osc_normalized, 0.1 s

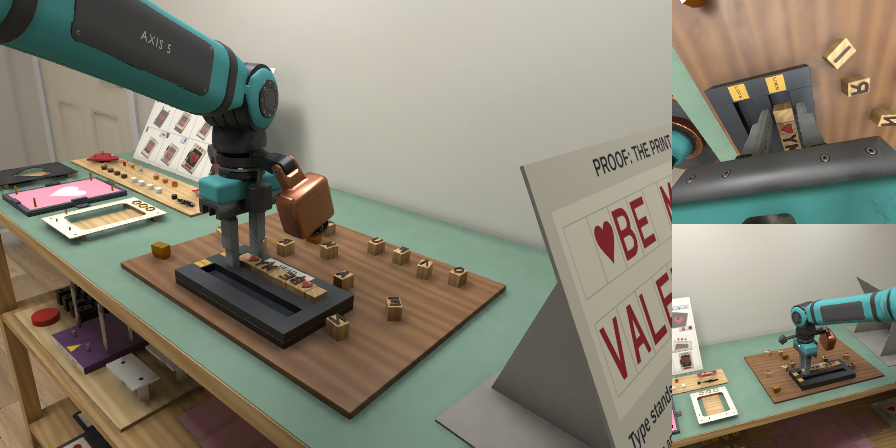R 742 8 44, 0 0 -100, 95 -33 0, 33. Camera 192 -351 351, 86 34 -37, 38 -92 3

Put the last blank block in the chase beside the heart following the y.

[0.002, -0.002, 0.049, 0.000, 0.000, 0.000, 0.31]
